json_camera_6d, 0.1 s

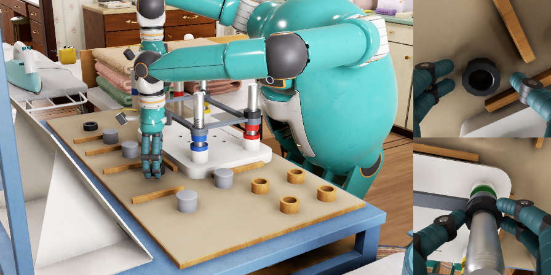R -141 -115 1374, 0 94 35, -68 -26 69, 32, tips 0 -25 145, 12 23 146, -12 26 147. L -120 65 1205, 1 93 36, 8 -36 93, 59, tips 0 39 145, 12 -38 147, -12 -37 147. Base. Camera 516, 0 -94 -35
{"right": {"position": [-0.141, -0.115, 1.374], "rotation": [-0.733, 0.233, -0.639, -0.680, -0.256, 0.687], "gripper": 0.032, "thumb": [0.000, -0.025, 0.145], "index": [0.012, 0.023, 0.146], "middle": [-0.012, 0.026, 0.147]}, "left": {"position": [-0.120, 0.065, 1.205], "rotation": [-0.997, -0.018, 0.078, 0.079, -0.358, 0.930], "gripper": 0.059, "thumb": [0.000, 0.039, 0.145], "index": [0.012, -0.038, 0.147], "middle": [-0.012, -0.037, 0.147]}, "base": [0.000, 0.000, 0.000]}

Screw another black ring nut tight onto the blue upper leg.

{"right": {"position": [-0.138, -0.117, 1.375], "rotation": [-0.736, 0.237, -0.634, -0.677, -0.257, 0.690], "gripper": 0.032, "thumb": [0.000, -0.027, 0.145], "index": [0.012, 0.023, 0.146], "middle": [-0.012, 0.026, 0.147]}, "left": {"position": [-0.119, 0.065, 1.206], "rotation": [-0.997, -0.019, 0.077, 0.079, -0.358, 0.931], "gripper": 0.036, "thumb": [0.000, 0.026, 0.145], "index": [0.012, -0.025, 0.147], "middle": [-0.012, -0.025, 0.147]}, "base": [0.000, 0.000, 0.000]}
